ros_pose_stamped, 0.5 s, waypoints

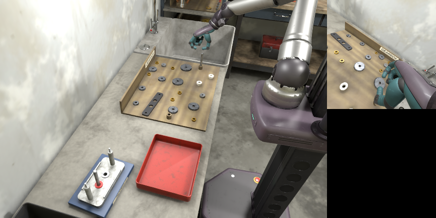R 398 -396 1015, 0 18 -98, 100 2 0, 14, tips 17 26 106, 17 68 108, 6 43 74, -10 41 66, -22 39 59. Base. Camera 357 810 1697, 13 -72 -68, -98 -20 1
pose: {position: {x: 0.3978, y: -0.3959, z: 1.0146}, orientation: {x: -0.696, y: -0.713, z: -0.063, w: 0.065}}
gripper: {position: 0.0143}
thumb: {thumb_x: 0.0171, thumb_y: 0.0263, thumb_z: 0.1064}
index: {index_x: 0.0174, index_y: 0.0679, index_z: 0.1078}
middle: {middle_x: 0.0061, middle_y: 0.0434, middle_z: 0.0741}
ring: {ring_x: -0.0099, ring_y: 0.0406, ring_z: 0.0657}
little: {little_x: -0.0216, little_y: 0.0387, little_z: 0.0594}
base: {forward: 0.0000, left: 0.0000, turn_left: 0.000}

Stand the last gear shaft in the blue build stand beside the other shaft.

pose: {position: {x: 0.3800, y: -0.4467, z: 0.9809}, orientation: {x: -0.701, y: -0.708, z: -0.061, w: 0.065}}
gripper: {position: 0.0145}
thumb: {thumb_x: 0.0171, thumb_y: 0.0262, thumb_z: 0.1069}
index: {index_x: 0.0173, index_y: 0.0683, index_z: 0.1077}
middle: {middle_x: 0.0063, middle_y: 0.0433, middle_z: 0.0738}
ring: {ring_x: -0.0099, ring_y: 0.0406, ring_z: 0.0654}
little: {little_x: -0.0213, little_y: 0.0387, little_z: 0.0594}
base: {forward: -0.0002, left: 0.0000, turn_left: 0.000}
